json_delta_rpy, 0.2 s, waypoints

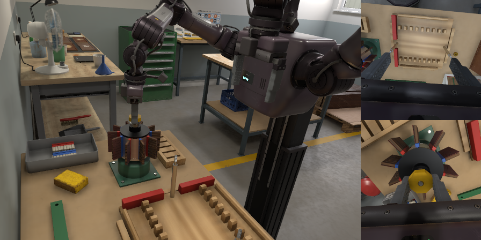R 542 -95 219, 0 0 -100, 34 94 0, 40. L 374 239 424, 0 0 -100, 0 100 0, 110. Base. Camera 812 688 609, -45 -79 -43, -89 46 9

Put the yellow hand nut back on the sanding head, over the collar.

{"right": {"position": {"x": -0.6, "y": 0.0, "z": -0.6}, "rotation": {"roll": 0.0, "pitch": 0.1, "yaw": 0.0}, "grip": 0.46}, "left": {"position": {"x": 0.3, "y": 0.0, "z": -0.2}}, "base": {"forward": 0.0, "left": 0.1, "turn_left": 0.0}}
